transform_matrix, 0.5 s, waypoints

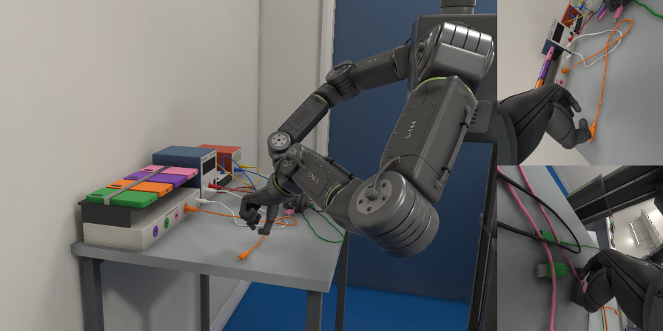R 396 -141 820, 16 40 -90, -90 44 3, 0, tips 14 30 90, 15 47 91, 5 37 62, -8 33 56, -18 33 50. L 425 144 867, 23 21 -95, -76 65 -4, 6, tips 15 -26 91, 15 -53 92, 5 -36 62, -8 -34 55, -18 -33 50. Base. Camera 176 1079 1255, 26 -93 -24, -96 -27 1
right matrix: -0.414 -0.896 0.161 0.396 -0.805 0.443 0.396 -0.141 -0.426 0.034 -0.904 0.820; gripper: 0.000; thumb: 0.014 0.030 0.090; index: 0.015 0.047 0.091; middle: 0.005 0.037 0.062; ring: -0.008 0.033 0.056; little: -0.018 0.033 0.050
left matrix: -0.612 -0.757 0.229 0.425 -0.728 0.653 0.209 0.144 -0.308 -0.039 -0.951 0.867; gripper: 0.006; thumb: 0.015 -0.026 0.091; index: 0.015 -0.053 0.092; middle: 0.005 -0.036 0.062; ring: -0.008 -0.034 0.055; little: -0.018 -0.033 0.050
base: 0.000 0.000 0.000

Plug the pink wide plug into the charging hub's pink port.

right matrix: -0.413 -0.896 0.161 0.397 -0.805 0.442 0.396 -0.141 -0.426 0.034 -0.904 0.819; thumb: 0.015 0.034 0.089; index: 0.017 0.041 0.090; middle: 0.005 0.037 0.059; ring: -0.008 0.033 0.053; little: -0.017 0.033 0.048
left matrix: -0.613 -0.757 0.229 0.426 -0.728 0.653 0.210 0.143 -0.308 -0.038 -0.951 0.867; gripper: 0.007; thumb: 0.014 -0.026 0.090; index: 0.014 -0.053 0.092
